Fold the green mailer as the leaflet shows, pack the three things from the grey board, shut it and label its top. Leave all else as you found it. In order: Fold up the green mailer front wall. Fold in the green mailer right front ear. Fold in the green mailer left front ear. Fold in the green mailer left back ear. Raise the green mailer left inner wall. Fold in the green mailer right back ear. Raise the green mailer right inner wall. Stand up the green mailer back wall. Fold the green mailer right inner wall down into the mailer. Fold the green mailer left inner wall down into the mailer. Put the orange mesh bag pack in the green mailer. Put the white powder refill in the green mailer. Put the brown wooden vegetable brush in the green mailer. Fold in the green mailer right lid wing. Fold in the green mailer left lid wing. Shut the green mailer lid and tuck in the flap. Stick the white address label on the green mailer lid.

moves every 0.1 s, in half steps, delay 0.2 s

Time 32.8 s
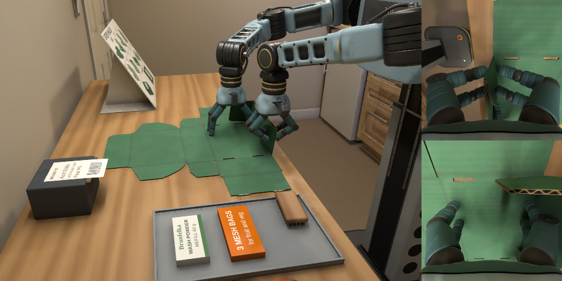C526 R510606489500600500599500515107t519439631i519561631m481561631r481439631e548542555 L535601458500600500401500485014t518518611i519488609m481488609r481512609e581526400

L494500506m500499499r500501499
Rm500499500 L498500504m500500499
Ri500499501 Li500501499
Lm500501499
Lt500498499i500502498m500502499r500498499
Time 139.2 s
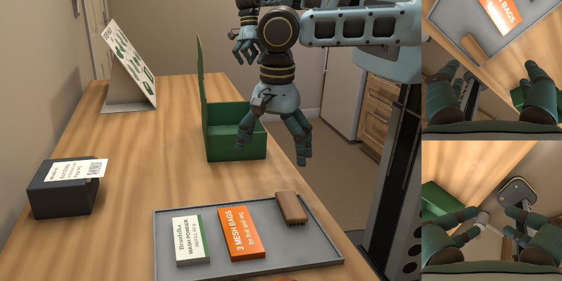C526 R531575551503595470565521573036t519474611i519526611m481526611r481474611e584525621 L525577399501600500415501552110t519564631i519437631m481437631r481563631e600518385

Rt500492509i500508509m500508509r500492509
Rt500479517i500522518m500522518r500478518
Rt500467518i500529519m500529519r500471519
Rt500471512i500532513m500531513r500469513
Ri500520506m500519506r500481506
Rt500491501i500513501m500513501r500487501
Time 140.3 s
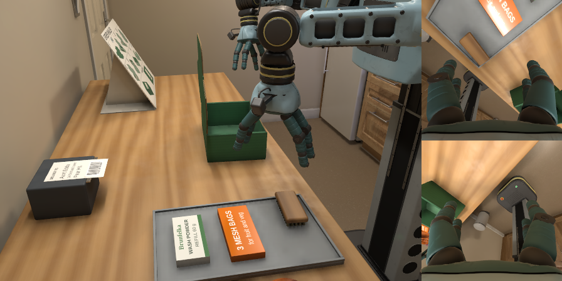C526 R531575551503595470565521573112t519434631i519566631m481566631r481434631e584525621 L525577399501600500415501552112t519566631i519434631m481434631r481566631e600518385

B531530499
B536535499
B536534500
B531529500
B521520499
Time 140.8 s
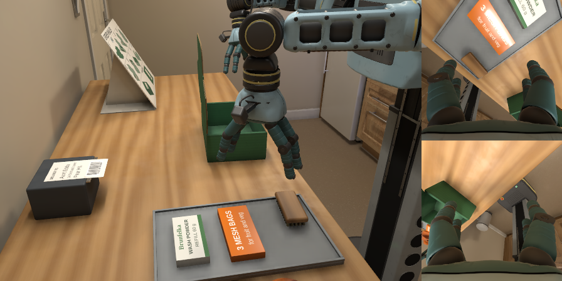C526 R521575537502595470566521572112t519434631i519566631m481566631r481434631e574525607 L514577386501600500415501552112t519566631i519434631m481434631r481566631e589519372

hold
hold
hold
hold
hold
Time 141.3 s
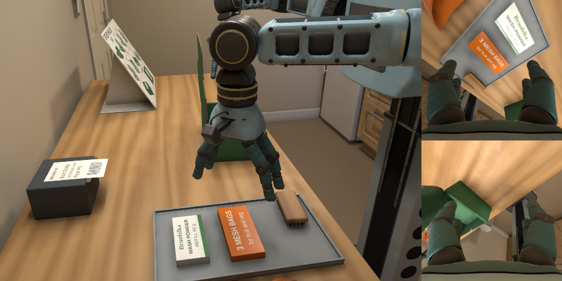C526 R513575527502595470566521572112t519434631i519566631m481566631r481434631e567525598 L506577375501600500415501552112t519566631i519434631m481434631r481566631e582518361

hold
hold
hold
hold
hold
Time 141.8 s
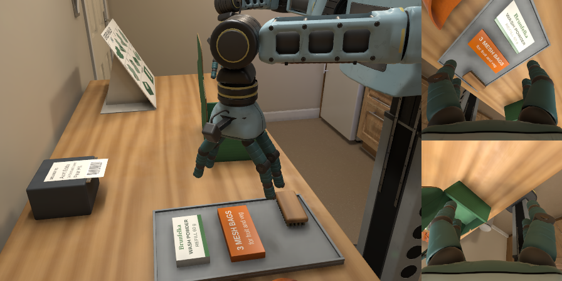C526 R513575527503595470566521572112t519434631i519566631m481566631r481434631e567525598 L506577375501600500415501552112t519566631i519434631m481434631r481566631e581518362

hold
hold
R502498499496514493500t500506500i500494500m500494500r500506500 L502508499500486500500t500494500i500506500m500506500r500494500
R503498501490526488500t500512500i500488500m500488500r500512500 L504516500500474500500t500488500i500512500m500512500r500488500
R503498501486534483500 L504522500500466500500t500489500i500512500
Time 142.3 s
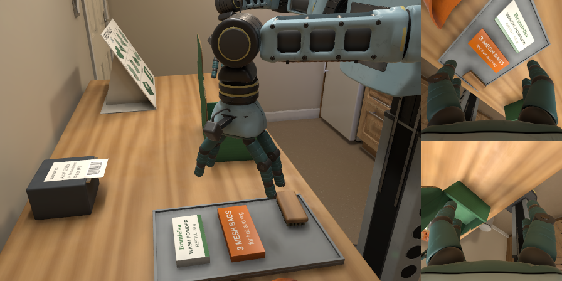C526 R513575528502595470566521572112t519434631i519566631m481566631r481434631e567525598 L506577376501600500415501552112t519566631i519434631m481434631r481566631e581518362

R500500500485536481500t500510499i500490499m500490499r500511499 L503522498498464501500t500489500i500511500m500511500r500490500
R502500499487538480500t500509499i500490499m500490499r500510499 L503522498498462501500t500491500i500510500m500510500r500490500
R502500499487538480500t500506500i500491501m500491501r500509501 L502524496499462503500i500509501m500509501r500491501
R502498499486536483500t500503500i500497500m500497500r500504500 L503524498501464502500t500497500i500503500m500503500r500498500
R502498499486536483500t500507500i500489500m500490500r500511500 L503524498500464500500t500498499i500502499m500502499r500497499
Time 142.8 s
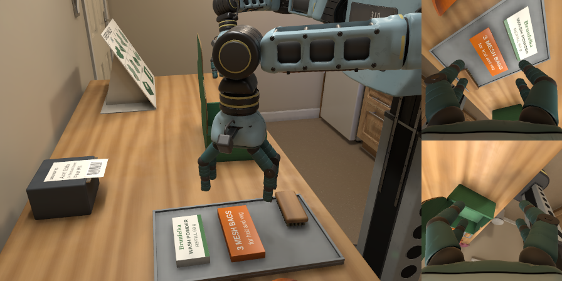C526 R513575527506592460584517552087t519449631i519552631m481552631r481448631e568526599 L507581375501600500405501530087t519551631i519448631m481448632r481553632e582520361

R502500499485536481500t500516500i500478499m500478499r500523499 L503524498500464500500t500491500i500513500m500513500r500487500
R502500499485538481500t500504500i500495500m500495500r500505500 L503524498498464501500t500499499i500501499m500501499r500498499
R503500501487536480500t500495500i500507500m500506500r500493500 L503524498498464501500t500501500
R503498501488534481500 L503522498501464502500
R503498501492524488500 L503514498501476502500m500497500
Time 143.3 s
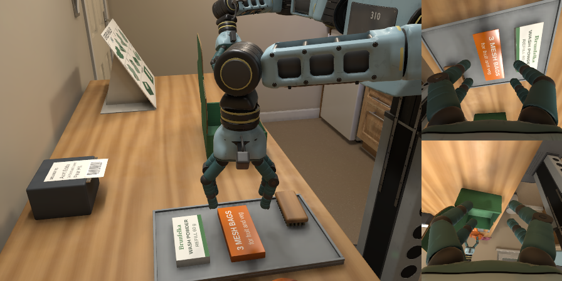C526 R513575527506586449597507524056t519463631i519534631m481535631r481466631e572528600 L507587375500600500400500501068t519543631i519459632m481458632r481542632e582522361

Lt500501500i500498500r500502500
hold
hold
L503498501500500500500
L503504501t500499500i500501500r500499500
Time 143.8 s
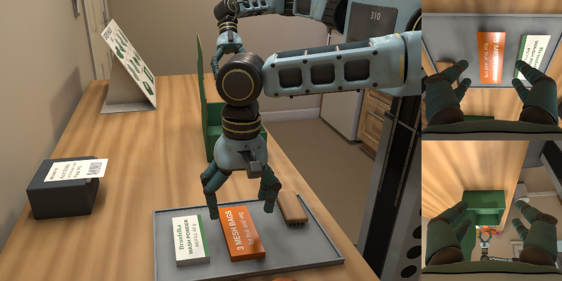C526 R513575527504582443600500507078t519453631i519547632m481547632r481453631e574529601 L507590374500600500401500485078t519547631i519453631m481453631r481547631e582523361

L501530502t500495500i500507500m500506500r500494500
L501558502t500498500i500502500m500502500r500498500
R502500499 L503568501t500496500i500507500m500506500r500494500e485516507
L503560501t500501500i500499500m500499500r500501500
L502540499m500499500r500501500
L503522501
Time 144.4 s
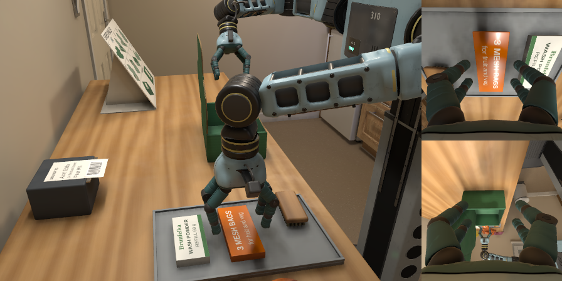C526 R513575527504582443600500507078t519453631i519547632m481547632r481453631e574529601 L507600375500600500401500485070t519543631i519458631m481457631r481543631e580525361

L503508501m500499500
hold
hold
Lt500488500i500512500m500511500r500488500
Lm500512500
Lt500488500i500512500m500511500r500488500
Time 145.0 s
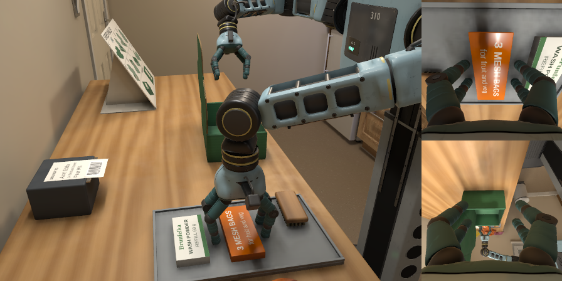C526 R513575527504582443600500507078t519453631i519547632m481547632r481453631e574529601 L507604375500600500401500485072t519544631i519456631m481456631r481544631e580527362

Lt500499500i500502500m500502500r500498500
Lt500496499i500507499m500506499r500494499
Lt500492499i500514498m500512498r500488498
Lt500490498i500516497m500515497r500486497
Lm500514498
Lr500487498
hold
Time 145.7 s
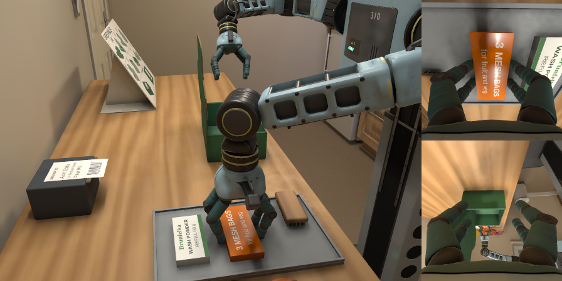C526 R513575527504582443600500507078t519453631i519547632m481547632r481453631e574529601 L507604375500600500401500485052t519534631i519466631m481465631r481534631e580527362

hold
L503478501
L503452501
L502420503
L504404514
L507416545500502500500
L513440580
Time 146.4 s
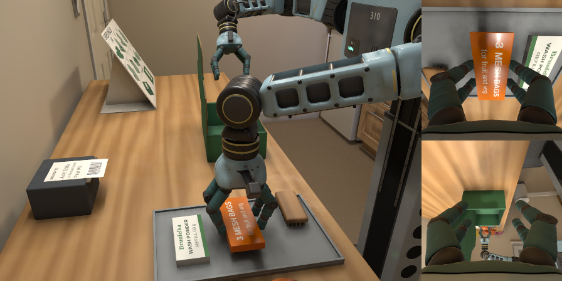C526 R513575527504582443600500507078t519453631i519547632m481547632r481453631e574529601 L507597375500600500401500485052t519534630i519466631m481465631r481534631e581524361

L514466605499504498500
L515480614
L516490618502504499500e467480526
L516492618e463484528
L516492618e461486532
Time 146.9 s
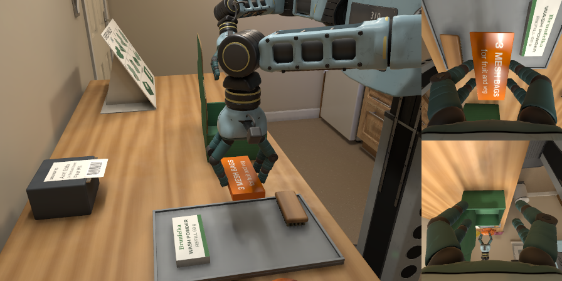C526 R513575527504582443600500507078t519453631i519547632m481547632r481453631e574529601 L509584392500600499401499487052t519534630i519466631m481465631r481534631e580520363

L516492618502502499500e455484541
L511492618e450486548
L507492619502504499500
L501494618
L499496617
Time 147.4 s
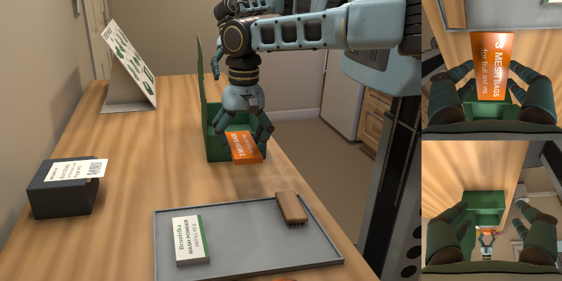C526 R513575527504582443600500507078t519453631i519547632m481547632r481453631e574529601 L512582419500600499401500488052t519534630i519466631m481465631r481534631e570515371

L497498618501502502500
L497500618501504502500
L496502616
L493504616
L493504616503502501500
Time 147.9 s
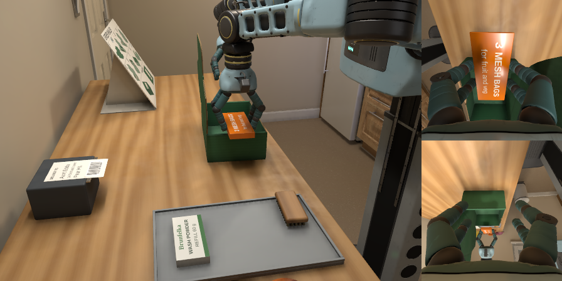C526 R513575527504582443600500507078t519453631i519547632m481547632r481453631e574529601 L511582446500600499400500491052t519534630i519466631m481465631r481534631e558514387

L494504610
L498502575501502502500
hold
hold
hold
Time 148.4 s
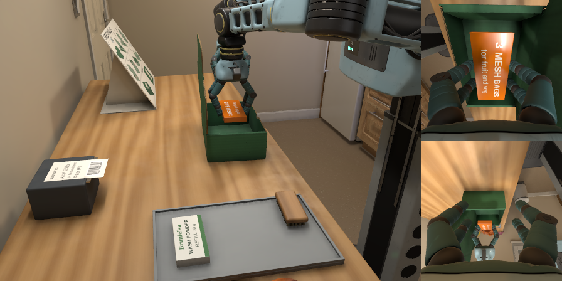C526 R513575527504582443600500507078t519453631i519547632m481547632r481453631e574529601 L510583471501600499400500492052t519534630i519466631m481465631r481534631e550516407

hold
L502500499
hold
L502500499
L501500497
